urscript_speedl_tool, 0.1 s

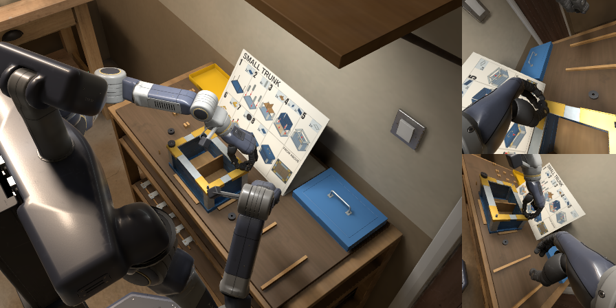R 65 1004 665, 0 100 0, 25 0 97, 34, tips 15 22 124, 23 71 126, 7 72 125, -10 40 66, -21 39 59. L 32 1085 890, 1 100 0, -97 1 24, 10, tips 24 -36 123, 25 -66 126, 4 -57 124, -10 -43 56, -22 -42 51. Base. Camera 1222, 0 76 65, 100 0 0

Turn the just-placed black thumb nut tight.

speedl(in_tool([0.000, 0.000, 0.000, 0.00, 0.00, 0.00]), a=5) # right
rq_move(164) # right
set_thumb([0.000, 0.000, 0.000]) # right
set_index([0.000, 0.000, 0.000]) # right
set_middle([0.000, 0.000, 0.000]) # right
set_ring([0.000, 0.000, 0.000]) # right
set_little([0.000, 0.000, 0.000]) # right
speedl(in_tool([0.000, 0.000, 0.000, 0.00, 0.00, 0.00]), a=5) # left
rq_move(255) # left
set_thumb([0.022, 0.005, 0.011]) # left
set_index([0.004, -0.009, 0.000]) # left
set_middle([0.000, 0.000, 0.000]) # left
set_ring([0.000, 0.000, 0.000]) # left
set_little([0.000, 0.000, 0.000]) # left
set_base([0.000, 0.000, 0.00])
